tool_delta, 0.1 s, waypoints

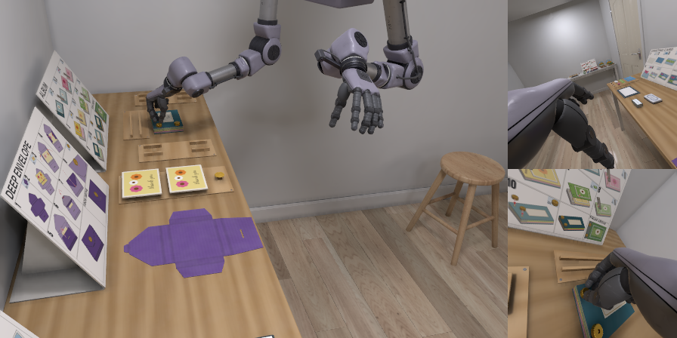R -318 696 1531, -1 100 2, -88 -2 48, 5, tips 15 37 124, 21 57 126, 5 57 125, -11 40 66, -27 38 60. L 223 452 988, -24 87 -42, -33 34 88, 96, tips 15 12 123, 26 -105 124, 5 -106 125, -16 -106 122, -40 -102 103. Base. Camera 752, 1 50 86, 100 -3 0

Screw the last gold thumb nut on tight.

R498501500499503415500t500501500i500501500m500500500r500500499l500500500 L500500500500499500500 B500500500
